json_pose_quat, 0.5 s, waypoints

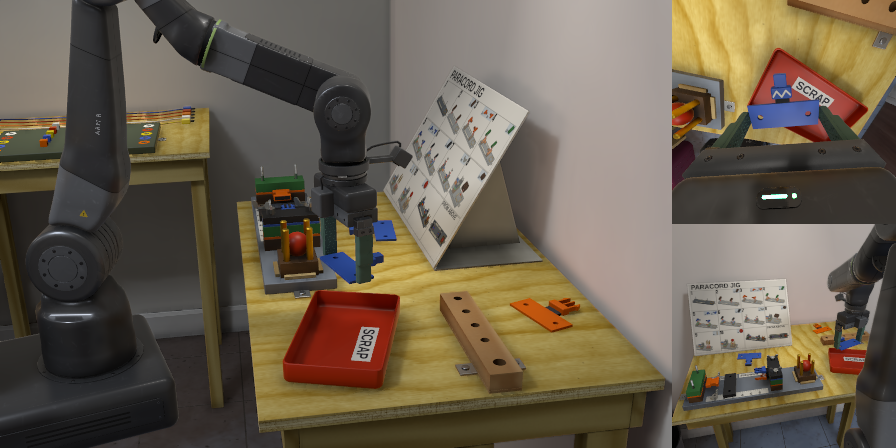R 412 -232 929, 0 1 -100, 4 -100 -1, 99. Base. Camera -15 -1214 1395, 36 86 -36, 92 -40 -2
{"arm": {"position": [0.412, -0.232, 0.929], "rotation": [0.003, -1.000, -0.019, -0.002], "gripper": 0.099}, "base": [0.000, 0.000, 0.000]}

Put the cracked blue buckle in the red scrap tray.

{"arm": {"position": [0.411, -0.248, 0.875], "rotation": [0.000, -0.995, -0.099, 0.000], "gripper": 0.093}}
